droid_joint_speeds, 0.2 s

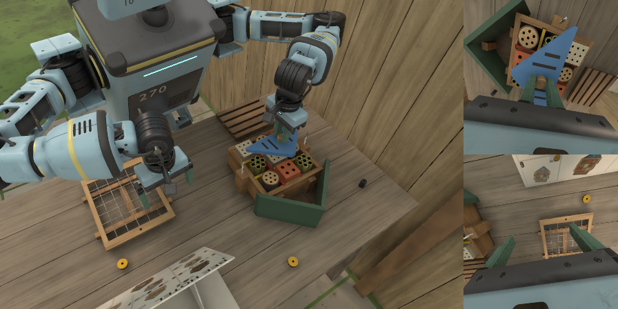R joints 130 45 -95 117 101 -90 72, 439 -181 999, 0 0 -100, 0 -100 0, 110. L joints 125 40 -88 110 98 -95 -21, 468 172 1009, 1 1 -100, -100 2 -1, 21. Torso joints 412. Base. Camera 853 -309 1651, -50 39 -77, 59 80 2

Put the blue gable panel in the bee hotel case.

[0.01, -0.01, 0.00, 0.02, 0.00, 0.00, 0.03, 0.00, 0.00, 0.02, 0.01, 0.03, 0.00, 0.00, 0.01, 0.89, 0.000, 0.194, 0.027, -0.33]
